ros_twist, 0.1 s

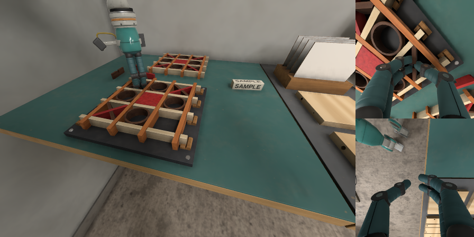R 313 -101 920, 0 1 -100, 86 51 1, 15, tips 0 -17 145, 12 15 147, -12 16 146. L 364 402 854, -5 -10 -99, 36 93 -11, 0, tips 0 7 143, 12 -10 146, -12 -9 146. Base. Head 42 42. Camera 170 56 1041, 55 50 -67, 67 -74 0

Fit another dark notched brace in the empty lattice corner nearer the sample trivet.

right_twist: {linear: {x: -0.004, y: 0.003, z: -0.003}, angular: {x: 0.00, y: 0.00, z: 0.00}}
right_gripper: {position: 0.015}
right_thumb: {thumb_x: 0.000, thumb_y: 0.000, thumb_z: 0.000}
right_index: {index_x: 0.000, index_y: 0.000, index_z: 0.000}
right_middle: {middle_x: 0.000, middle_y: 0.000, middle_z: 0.000}
left_twist: {linear: {x: 0.000, y: 0.000, z: 0.000}, angular: {x: 0.28, y: -0.13, z: -0.01}}
left_gripper: {position: 0.000}
left_thumb: {thumb_x: 0.000, thumb_y: 0.000, thumb_z: 0.000}
left_index: {index_x: 0.000, index_y: 0.000, index_z: 0.000}
left_middle: {middle_x: 0.000, middle_y: 0.000, middle_z: 0.000}
cmd_vel: {linear: {x: 0.000, y: 0.000}, angular: {z: 0.00}}
head: {pan: 0.00, tilt: 0.00}
